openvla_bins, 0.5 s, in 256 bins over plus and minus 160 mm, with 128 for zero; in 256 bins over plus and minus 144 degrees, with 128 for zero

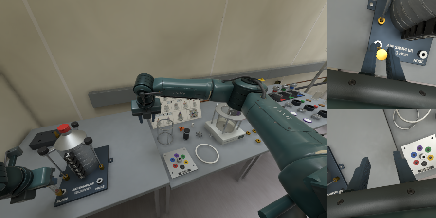R -74 49 556, -7 59 81, 98 -10 15, 42. L -397 256 422, -13 53 84, 94 -19 27, 17. Base. Camera 574, 0 -83 -56

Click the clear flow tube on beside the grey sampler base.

128 128 128 128 128 128 98 124 132 139 128 128 128 18 128 128 128
